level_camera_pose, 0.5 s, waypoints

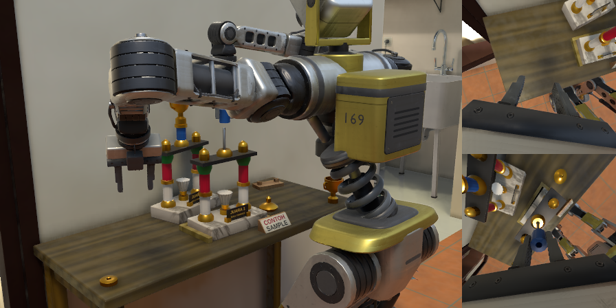R -19 216 1332, 1 100 0, 100 -1 1, 27. L -214 327 1063, -10 91 41, 97 0 23, 54. Base. Camera 532, 0 24 97, 100 1 0
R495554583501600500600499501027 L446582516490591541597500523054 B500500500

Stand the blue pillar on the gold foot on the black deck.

R495560583500600500600500501017 L447582516
